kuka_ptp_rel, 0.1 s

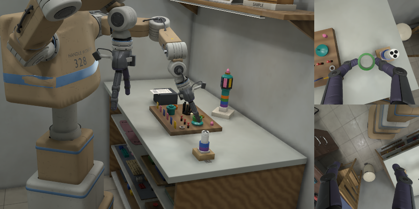R joints 135 40 -106 124 -83 35 81, 313 -266 354, 0 0 -100, 0 100 0, 126, tips 0 -74 146, 0 74 147. L joints 93 12 -110 80 -69 -21 -96, 524 181 146, 42 12 -90, 28 -96 0, 36, tips 0 26 146, 0 -27 146. Torso joints 535. Base. Camera 591 -1253 701, -16 93 -34, 98 18 5

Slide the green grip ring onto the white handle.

L: PTP_REL {A1 0.00, A2 -3.09, A3 0.13, A4 -2.60, A5 -0.08, A6 0.91, A7 -1.23}
L: GRIP(21.4)
